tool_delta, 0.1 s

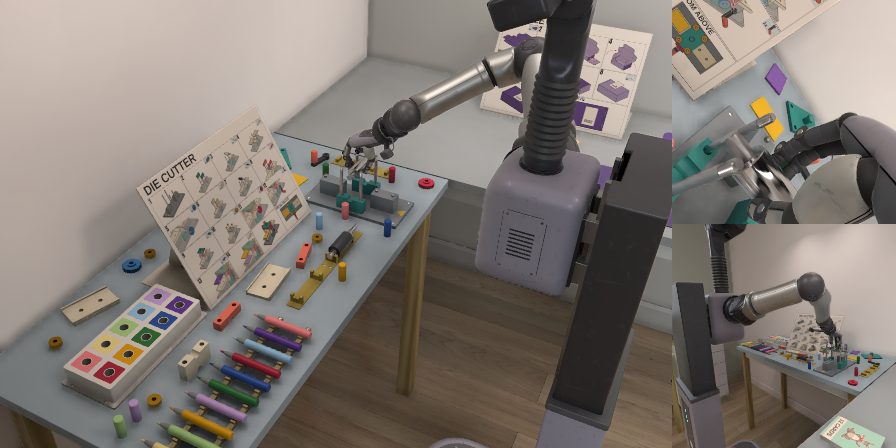R 55 899 1466, -5 99 12, -88 -10 46, 23, tips 13 21 104, 20 57 106, 5 57 105, -8 36 47. Base. Camera 1007, 0 59 81, 100 0 0

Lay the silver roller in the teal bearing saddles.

R503497527500500500485t503529488i498484495m500487495r500500500 B500500500
